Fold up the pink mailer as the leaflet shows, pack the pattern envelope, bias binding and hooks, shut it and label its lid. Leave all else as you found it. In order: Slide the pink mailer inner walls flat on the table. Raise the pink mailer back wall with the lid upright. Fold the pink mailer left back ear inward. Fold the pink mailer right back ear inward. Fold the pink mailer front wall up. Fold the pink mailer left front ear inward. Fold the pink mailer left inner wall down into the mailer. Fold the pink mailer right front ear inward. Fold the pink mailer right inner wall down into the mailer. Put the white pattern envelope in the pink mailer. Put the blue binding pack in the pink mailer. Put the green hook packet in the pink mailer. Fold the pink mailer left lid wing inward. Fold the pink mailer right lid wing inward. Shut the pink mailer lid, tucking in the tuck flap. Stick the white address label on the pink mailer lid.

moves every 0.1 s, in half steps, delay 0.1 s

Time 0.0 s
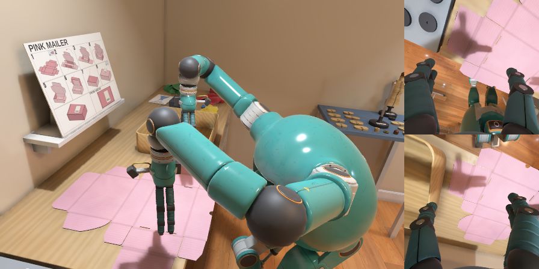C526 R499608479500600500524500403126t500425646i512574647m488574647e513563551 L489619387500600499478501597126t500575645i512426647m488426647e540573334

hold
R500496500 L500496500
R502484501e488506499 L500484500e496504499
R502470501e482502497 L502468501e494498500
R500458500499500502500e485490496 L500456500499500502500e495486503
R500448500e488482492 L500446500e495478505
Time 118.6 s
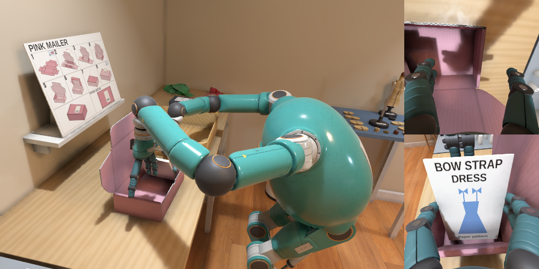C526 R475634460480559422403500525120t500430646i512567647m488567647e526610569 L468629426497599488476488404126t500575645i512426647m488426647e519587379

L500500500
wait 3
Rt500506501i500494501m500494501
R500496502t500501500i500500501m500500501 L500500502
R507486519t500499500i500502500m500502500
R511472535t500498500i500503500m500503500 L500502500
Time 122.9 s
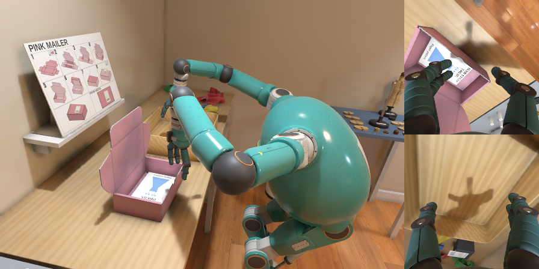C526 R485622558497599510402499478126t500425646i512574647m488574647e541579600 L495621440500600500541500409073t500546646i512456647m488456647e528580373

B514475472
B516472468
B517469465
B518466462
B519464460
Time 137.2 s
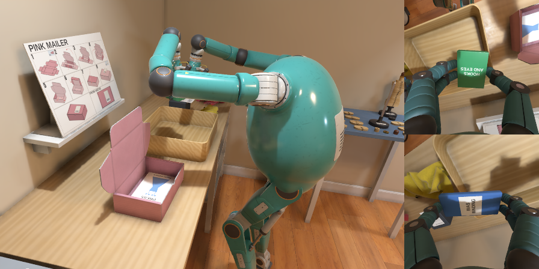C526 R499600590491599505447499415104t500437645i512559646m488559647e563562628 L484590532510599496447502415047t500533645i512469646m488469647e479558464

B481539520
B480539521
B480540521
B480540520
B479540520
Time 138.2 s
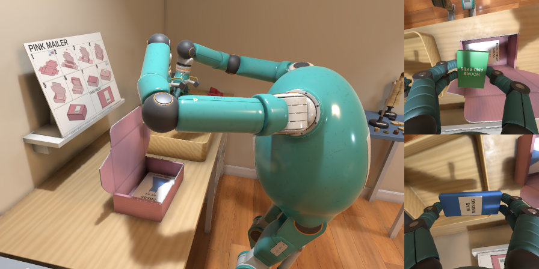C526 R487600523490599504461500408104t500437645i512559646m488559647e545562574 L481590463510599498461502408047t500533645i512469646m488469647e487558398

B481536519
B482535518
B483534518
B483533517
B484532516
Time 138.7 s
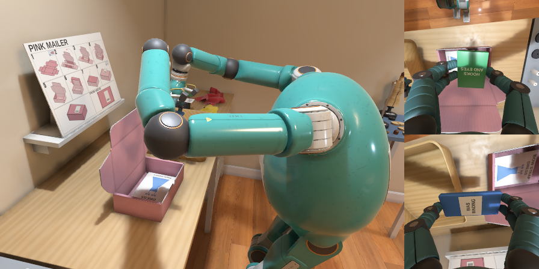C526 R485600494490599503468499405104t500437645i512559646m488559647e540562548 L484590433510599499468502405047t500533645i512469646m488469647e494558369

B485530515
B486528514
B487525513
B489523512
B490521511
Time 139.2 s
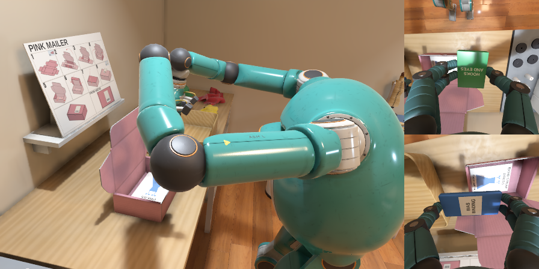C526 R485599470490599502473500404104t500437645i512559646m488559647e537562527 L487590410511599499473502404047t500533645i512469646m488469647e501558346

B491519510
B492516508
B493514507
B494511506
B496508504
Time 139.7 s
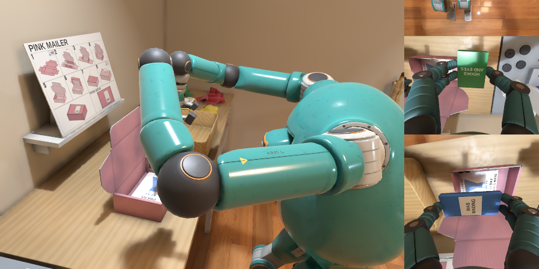C526 R486599457490599502476500403104t500437645i512559646m488559647e535562514 L490590397510599500476502403047t500533645i512469646m488469647e506558332

B498506503
hold
hold
hold
hold
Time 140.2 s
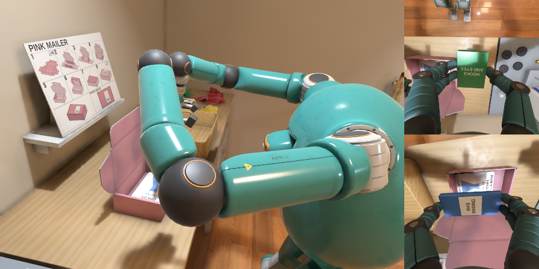C526 R486600454490599502477500403104t500437645i512559646m488559647e535562511 L490590394511599500477502403047t500533645i512469646m488469647e507558328

hold
hold
R477536494e497496493 L493522503e502498498
R455570490500498500500e490508480 L485542507e502498498
R445586488 L479552508e502498498
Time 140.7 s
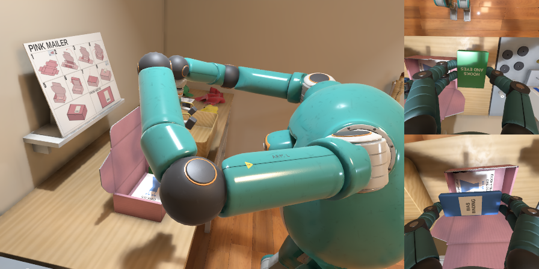C526 R483605453490599502477500403104t500437645i512559646m488559647e535561510 L489593394511599499477502403047t500533645i512469646m488469647e507558328

R444584486 L479550508500498500500e500498500
R445584488500498502500 L481550508e499506504
R449586491 L481552508
R458590494e494552460 L481550510
R469596496500498500500e498556466 L481552508
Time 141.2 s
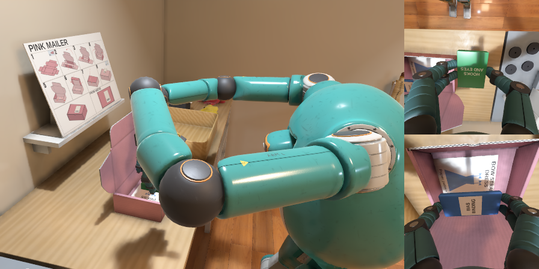C526 R469627450490599502478500402104t500437645i512559646m488559647e531570499 L484607396511599499478502403047t500533645i512469646m488469647e507560329

R480600500e503550473 L481552508500498500500
R484590503 L481548510
R493568503 L481548508
R498542500 L483548507
R498518500 L489530504
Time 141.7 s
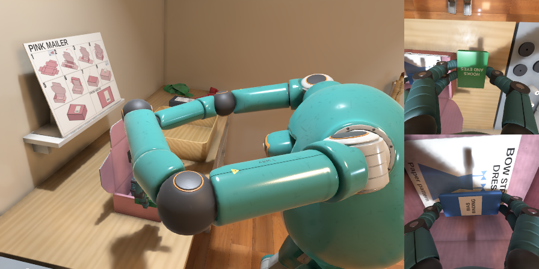C526 R464650450490600502479499402104t500437645i512559646m488559647e531582491 L479620399511599499478502402047t500533645i512469646m488469647e505567332

hold
hold
hold
hold
hold
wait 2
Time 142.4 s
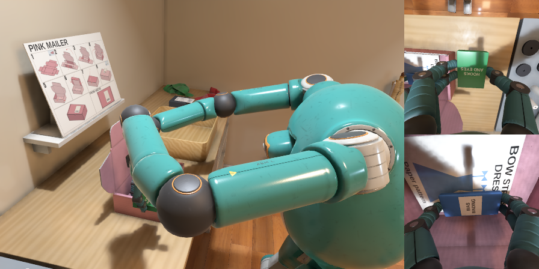C526 R464651450490599502479499402105t500437645i512559647m488559647e532583491 L478623399511599499478502402047t500533645i512469646m488469647e505569333

Rt500505501i500496501m500495501
Rt500499500i500500501m500500501
Rt500498500i500502500m500502500
Rt500497500i500503500m500503500
Rt500497500i500504500m500504500
Rt500494500i500507500m500507500
Rt500497500
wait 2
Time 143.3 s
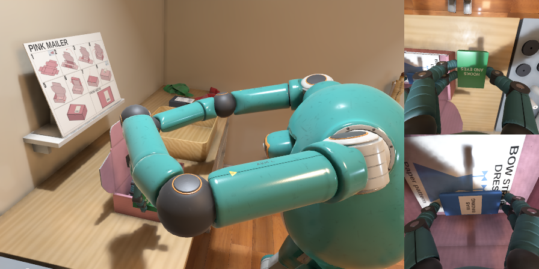C526 R464651450490599502479499402120t500430645i512568647m488568647e532583491 L478623399511599499478502402047t500533645i512469646m488469647e505569333

hold
R500484500
R500456500
R498438500
R500438500
R500442500
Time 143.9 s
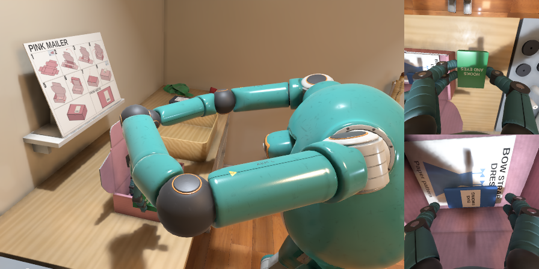C526 R464643450490599502479499402120t500431645i512568647m488568647e531580492 L478623399511599499478502402047t500533645i512469646m488469647e505569333

R500442500
R514446522493514497500t500510500i500492500m500492500
R536456560482540491500t500514500i500488500m500488500
R554466589475558486500i500488500m500489500e541502610 L500502522
R560466599473564485500t500507500i500489500m500489500e555504616 L500506561
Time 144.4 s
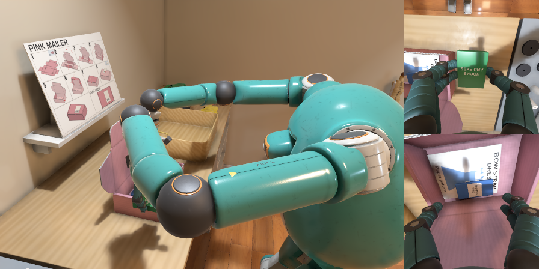C526 R467629456492600497466495406105t500439645i512561647m488561647e533575501 L478623399511599500478502402047t500533645i512469646m488469647e505569332

R560466599471564485500t500504500i500488500m500489500e564506610 L501508589
R559468597471562485500t500504500i500488500m500489500 L500510596
R559466597473562485500t500505500i500488500m500489500 L500510596
R559466595472564483500t500507500i500488500m500489500 L502510595
R543470587472564483500t500509500i500488500m500488500 L502514593
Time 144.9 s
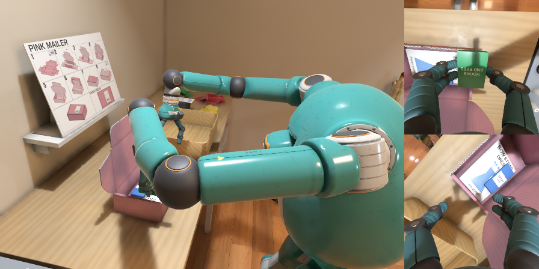C526 R483619481497597474419482444080t500448645i512544647m488545647e550576530 L478625420511599499478502402047t500533645i512469646m488469647e501571352

R519474578473562485500t500509500i500488500m500488500 L501524589
R484480564473562485500t500509500i500489500m500488500 L503542577
R448486549473562485500t500509500i500495500m500495500 L503564558e511522559
R417492534473562485500t500512500i500496500m500495500 L504582540
R399494525473564487500t500512500 L503590528
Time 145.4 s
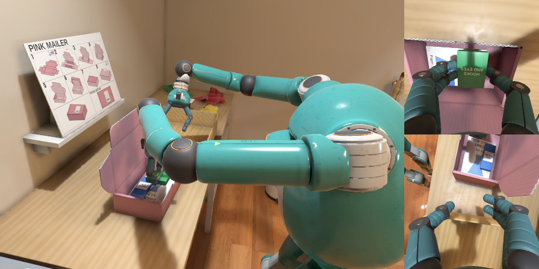C526 R484613500489588454401489503051t500461645i512528647m488529647e562577540 L479635442511599499478501402047t500533645i512469646m488469647e502575374

R416496518480550490500t500501499i500496499m500496499 L503578518
R457498508491524496500t500503499i500494499m500494499 L502552508
Rt500501500i500499500m500499500 L500526502
Rt500506500i500498500m500498500
Rt500508499i500497499m500496499
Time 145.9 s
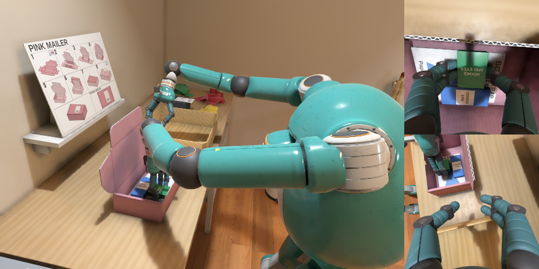C526 R467612504479582446407500537037t500470645i512523646m488524646e553576533 L479652446511599499478502402047t500533645i512469646m488469647e506583380

Rt500500501i500501500m500501500
Rt500499501i500503501
Rt500498501i500504501m500504501 Lt500496499i500504499m500504499
Lt500501500i500501500m500501500
Rm500501500 Lt500502500i500498500m500498500
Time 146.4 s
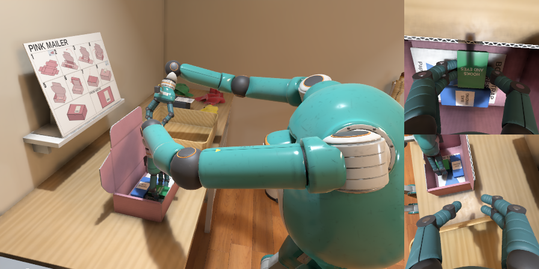C526 R467612504479582447407500537036t500473646i512526647m488526647e554576534 L479652446511599499478502402048t500534645i512468646m488468646e505583380

Lt500502500i500497500m500497500
Lt500503500i500496500m500496500
Lt500505500i500494500m500494500
hold
hold
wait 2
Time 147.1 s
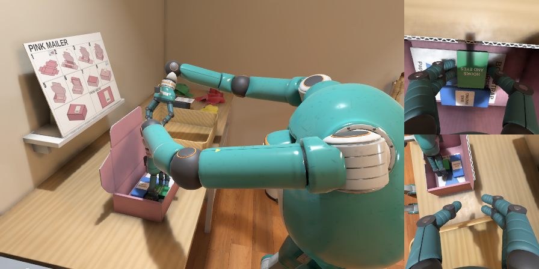C526 R467612504479582447407500537036t500473646i512526647m488526646e554576534 L479652446511599499478502402061t500540646i512462646m488462647e505583379

L500484500
L500458500
L500438500
L500438500
L500440500
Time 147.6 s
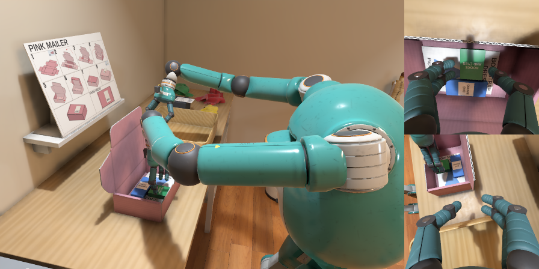C526 R467612504479582447407500537036t500473646i512526647m488526646e554576534 L479642446510599500478502402061t500540646i512461646m488461647e504580378

L500442500
L494446479503486495500t500492500i500508500m500508500e488472472
L482456440508462488500t500488500i500512500m500512500
L471464410511442484500t500492500i500508500m500508500
L467468402513436481500t500496499
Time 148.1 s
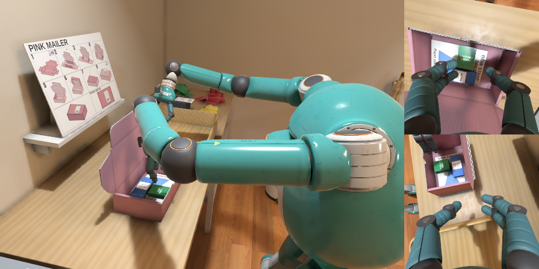C526 R467612504479582447407500537036t500473646i512526647m488526646e554576534 L477628438515599506497506400046t500532646i512469647m488469647e501573371

L469466404513436481500t500497500i500503500m500503500
L472466406513436481500i500502500m500502500
L472466406513436481500t500495499i500504499m500504499e517494397
L471466404513436481500t500499500i500501500m500501500
L468466406513436481500t500496499i500504499m500504499
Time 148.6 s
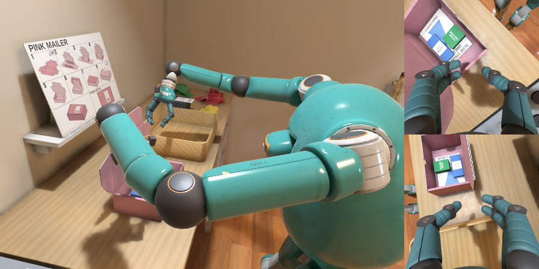C526 R467612504479582447407500537036t500473646i512526647m488526646e554576534 L470620415521594526550513414038t500528645i512472646m488472646e503574341

L463470415513436481500t500499500i500500501m500501500
L453474434513436481500t500496500i500503500m500503500
L437482457513436481500t500502501i500499501m500499501
L421492481513436481500
L409498501513436481500i500499500
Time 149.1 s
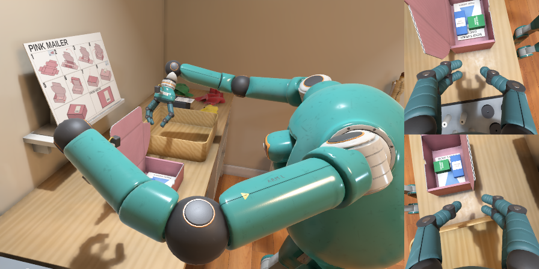C526 R467612504479582447407500537036t500473646i512526647m488526646e554576534 L455612396512586550594507466033t500525645i512475647m488475647e509573324

L424500508510450486500
L463500507
L490500502500494500500
hold
hold
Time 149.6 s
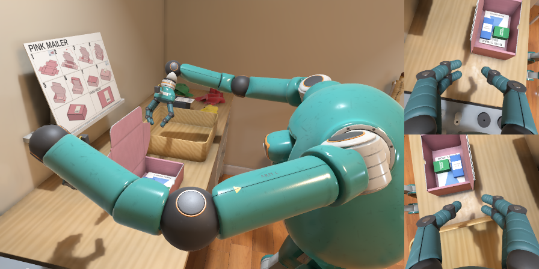C526 R467612504479582447407500537036t500473646i512526647m488526646e554576534 L443612397504582557600499494036t500527646i512474647m488474647e507573330

R488502482t500505500i500495500m500495500 L501500524t500495500i500505500m500506500
R479502463500498500500e478494482 L501500547e492496522
R475502456t500505500i500495500e475492476 L501500557500498500500t500494500i500505500m500506500e489496527
R477502455t500505500i500495500m500495500 L503502557t500496500i500505500m500504500e491498528
R481500453t500504499i500497499m500498499 L503500557t500496499i500503499m500503499
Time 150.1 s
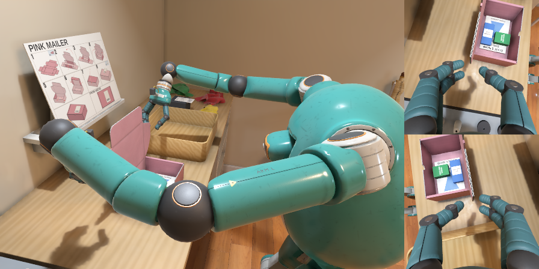C526 R463612497479582446407500536026t500478646i512521647m488521646e550575530 L443612406503582557600500495025t500521646i512479647m488480647e505573334

R483500456t500503500i500497500m500497500 L504500552t500497500i500503500m500504500
R491502473t500505500i500495500m500496500 L502500532t500495500i500505500m500505500
R496500491 Lm500505500
Rt500505500i500495500m500496500 Lt500495500i500504500m500505500
Rt500505500i500495500m500496500 Lt500495500i500505500m500505500
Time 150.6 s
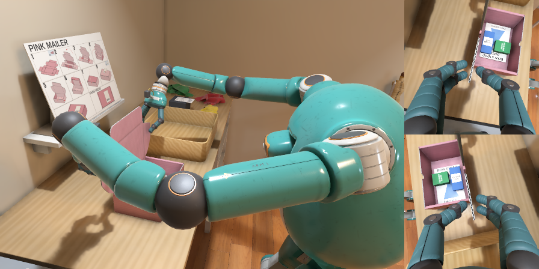C526 R460612489479582447407500536014t500484645i512515647m488516646e546576526 L443612415503582557600500495013t500516645i512485646m488486647e503573340

Rt500505500i500495500m500496500 L500500500t500495500m500505500
Rt500505500i500495500m500496500 Lt500495500i500505500m500505500
R500500500t500505500i500495500m500496500 Lt500495500i500505500m500505500
Rt500505500i500495500m500496500 Lt500499500i500505500m500501500
Rt500499500i500495500m500495500 Lt500501500i500505500
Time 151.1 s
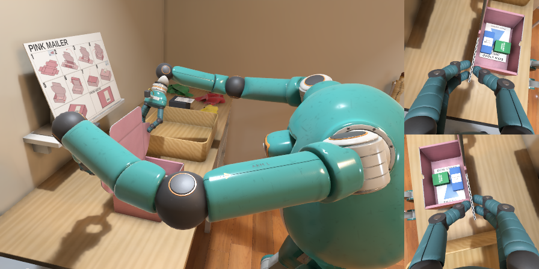C526 R461612489479582446407500536002t500491646i512509647m488511646e546576526 L443612415503582557600500495001t500509646i512491647m488491648e503573340

Rt500502499i500498499m500499499 Lt500497499i500501500m500504499
Rt500507497i500496498m500496498 Lt500492497i500503498m500507497
Rt500512495i500494497m500495497 Lt500488495i500505497m500509496
Rt500512494i500493496m500493497 Lt500488495i500506497m500510496
R502500500500504500500t500511495i500492496 L502500500500496500500
R507500497500524500500m500492497 L508500500500476500500t500489495i500506497
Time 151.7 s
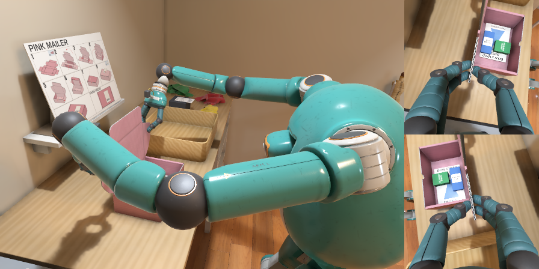C526 R460612489479582446407500536000t500493645i512507647m488509646e546576526 L443612415503582557600500495000t500508646i512494646m488492647e503573340

R515500493500544500500 L516500501500456500500
R520498488500554502500 L523500502500446500500m500511496
R520498486500558502500 L523500504500442500500
R515500483498558500500 L522500508502442500500
R513500481498558500500i500493497m500489496 L521500512502442500500
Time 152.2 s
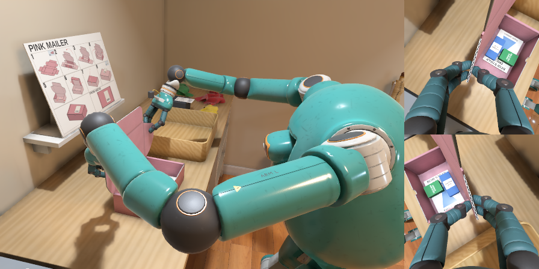C526 R464612488461582459427499568000t500493645i512506646m488511647e556578536 L447612415482582554595501532000t500508645i512494646m488490648e508573328

R512498477498558500500 L521500514502442500500i500505498m500513494
R510498476498558500500 L519500517502442500500
R507498474498558500500 L516500519502442498500
R505500473498556502500e476500480 L514502520500442498500
R503500473498556502500 L514502522500442500500
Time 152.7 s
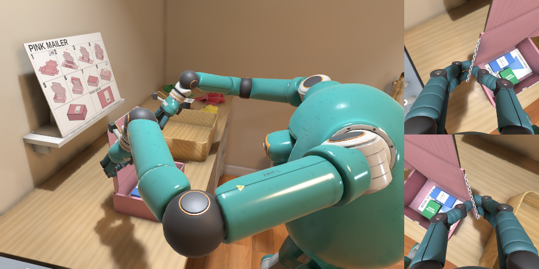C526 R467612484445582484471500596000t500494645i512507647m488511647e558579537 L452612417457582538566500575000t500507645i512493646m488490647e508572327

R503498473500558500500 L514502522500440500500e479502559
R506500468500558502500 L517506523500442502500e480504567
R510504466501556506500 L521508524501444504500e485524572
R518512466502546512500 L528516521502452512500e494548564
R527520468506534519500e485544464 L536524516502466520500e505572550
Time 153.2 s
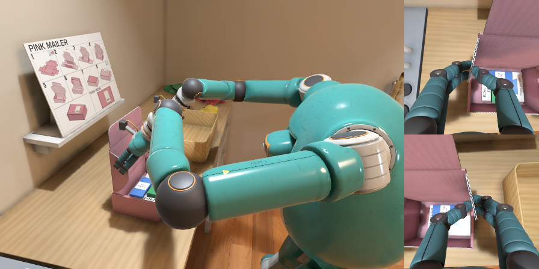C526 R469612478443581513522500597000t500494645i512508647m488511647e549581527 L456612422442581512520500598000t500507645i512493646m488491647e503574342

R542534474510510531500t500508496i500490496e518574486 L547538503502490532500e523594512
R553548480516490542500e555598510 L554552494502508542500t500491496i500508497e540604476
R554560486517480548500e583612519 L551562488503518548500e554604453
R547566489515478548500e605618515 L542568488506520552500e567604444
R537574493513478548500e624618507 L535574489508522551500i500511496m500510496e586610441
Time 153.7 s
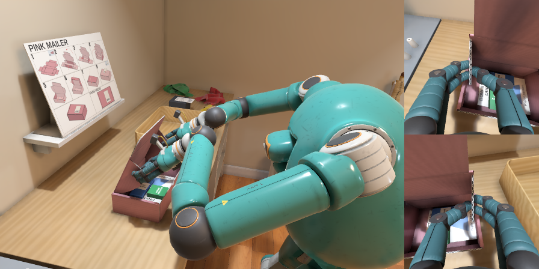C526 R480621472421557523529501596000t500493645i512509647m488508646e557600525 L468621423419558511513499599000t500507645i512491647m488492647e511597342

R531572494513480548500e630604498 L529572490509520549500e603608444
R519548494510486531500e587562496 L519548494504514532500e575570465
R507522497 L508520500
L499504504498502502500m500508496
Rt500509496i500488495m500494497
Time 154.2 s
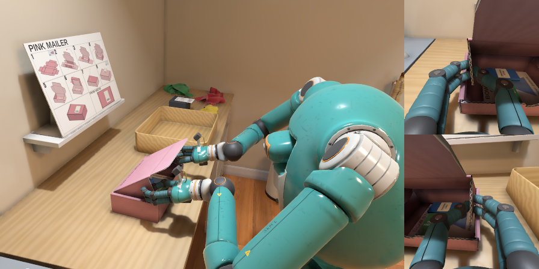C526 R486632471405527515516501599000t500493645i512509647m488508646e581620526 L474632421407527525526500597000t500507645i512490647m488493647e529617331

Lt500493497i500508497m500505498
R498506498 L498504500t500498499i500503499m500502499e506506501
L497502496t500501500i500499500m500499500e512510498
L497502494t500502500i500498500m500498500e514512497
L497502494t500503500i500497500m500497500e514512497
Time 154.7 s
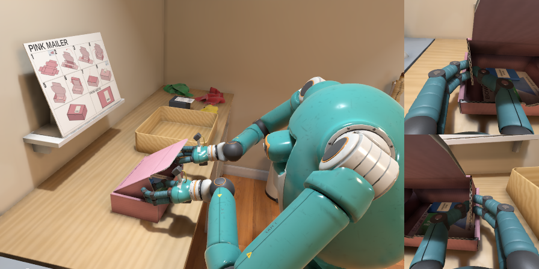C526 R486632471405527515516501599000t500493645i512509647m488508646e581620526 L474633420407527525526499596000t500508646i512489647m488492647e530618331

L497500494t500505500i500496500m500497500e514510497
L505498493500502500500t500512500i500488499m500488499e519510490
L536492487497520496500t500519500i500481499m500479498e538508456
L562484474497538493500t500525500i500477500m500470497e557496416
L547480446494548489500t500527500i500474500m500470499e552450376
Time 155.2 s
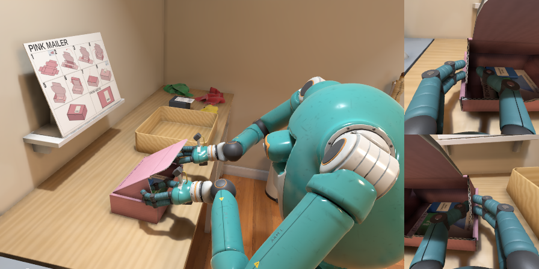C526 R486632471405527515516501599000t500493645i512508646m488509646e581620526 L477632419409529531532500595024t500520646i512478647m488479647e536621326

L516478424491552487500t500527500i500473500m500474500e536394357
L495480409489554486500t500523500i500479500m500481501e526350361
L487480413487550484500t500514499i500487499m500490500e516330391
L477468445489538486500e489350441
L467460478490524488500m500499500e466382484
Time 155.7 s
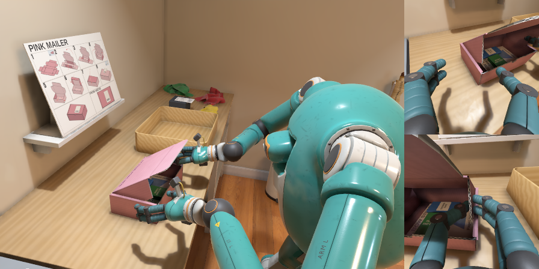C526 R486632471405527515516501599000t500493645i512508646m488509646e581620526 L483627400436543564571501571096t500557646i512444647m488443647e545592293

L464464495489518486500t500501500e456402506
L465462497488518488500e460410514
L467466496488518488500
L467464498488516488500
L467464500488516488500
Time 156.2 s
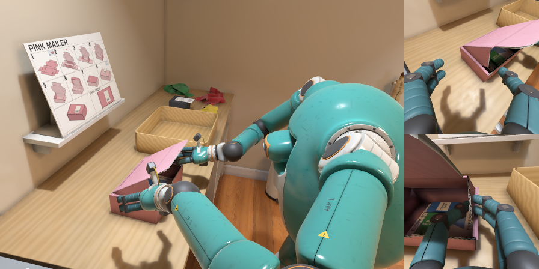C526 R486632471405527515516500599000t500493645i512508646m488508646e581620526 L475618397454556569583500555100t500559645i512442646m488442646e536565293

L470466502488518488500e472458524
L472466503488518488500e472476524
L474466505490520488500e470490526
L475466509487522486500e465496531
L476460533480532479500e437498563
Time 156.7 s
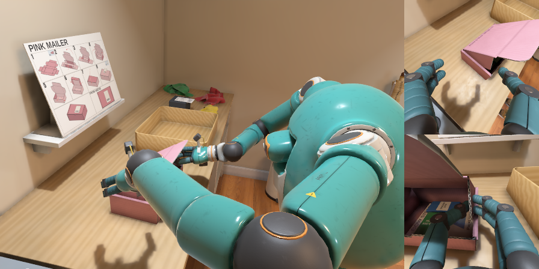C526 R486633471405527515516500599000t500493645i512508646m488508646e581620526 L467609397472568568591496542100t500559645i512442646m488442646e528556299

L484458566470544471500
L509468598465552468500
L530486614463552468500
L541498620463548468500
L543500620466546470500e450488695
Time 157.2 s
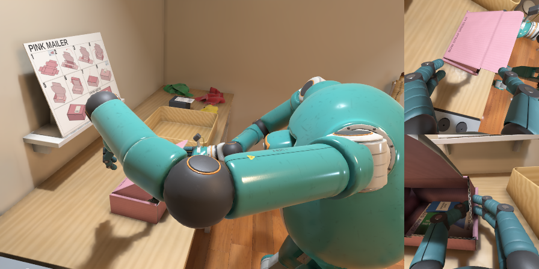C526 R486633471405528515516500599000t500493645i512508646m488508646e581620526 L467601416515585551597479507100t500559646i512442646m488442646e507555329

L538502603473538477500e477486676
L528502580480530481500e498488649
L523500565483524485500
L523508557485522487500
L525522534490514492500
